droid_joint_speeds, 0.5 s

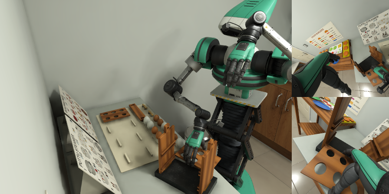R joints 41 27 -70 103 12 -70 72, 458 11 55, 2 15 -99, 100 3 2, 96, tips 17 -22 118, 21 113 120, 4 112 122, -12 112 119, -28 106 101. L joints 97 37 -51 107 69 -113 56, 456 125 512, 0 0 -100, -100 0 0, 96, tips 15 12 123, 21 -106 124, 4 -106 125, -13 -107 122, -28 -104 102. Torso joints 328. Base. Camera 1245 402 829, -66 -61 -44, -66 75 -4

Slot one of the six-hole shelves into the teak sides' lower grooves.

[-0.02, 0.02, -0.01, 0.05, -0.03, -0.02, 0.02, 0.00, -0.002, -0.002, -0.001, 0.000, 0.000, 0.000, 0.000, 0.000, 0.000, 0.000, 0.000, 0.000, 0.000, 0.000, 0.000, 0.00, 0.00, 0.00, 0.00, 0.00, 0.00, 0.00, 0.00, 0.000, 0.000, 0.000, 0.000, 0.000, 0.000, 0.000, 0.000, 0.000, 0.000, 0.000, 0.000, 0.000, 0.000, 0.000, 0.000, 0.000, 0.000, 0.000]
